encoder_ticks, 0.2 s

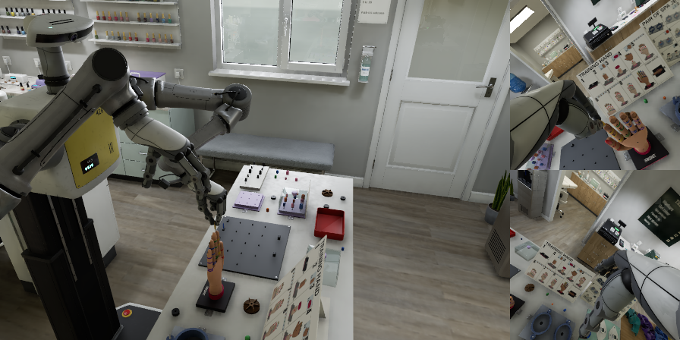R joints 70 75 -25 117 -100 102 -128, 515 -260 572, 0 0 -100, 100 0 0, 104, tips 9 -10 133, 25 112 135, 7 113 135, -11 113 131. L joints 80 37 -100 138 28 -96 125, 490 4 280, 10 -3 -99, -99 1 -10, 0, tips 17 -44 134, 18 -57 135, 7 -49 68, -12 -47 60. Torso joints 881. Base. Camera 811 -812 951, -20 85 -49, 97 24 1
2847,2903,1760,3376,915,3208,595,104,9,-10,133,25,112,135,7,113,135,-11,113,131,2962,2464,909,3621,2368,955,3471,0,17,-44,134,18,-57,135,7,-49,68,-12,-47,60,881,0,0,2048

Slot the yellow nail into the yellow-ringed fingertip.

2847,2903,1760,3376,915,3208,595,104,9,-10,133,25,112,135,7,113,135,-11,113,131,2954,2462,906,3616,2359,957,3477,0,17,-54,130,20,-46,131,7,-48,68,-11,-47,60,881,0,0,2048
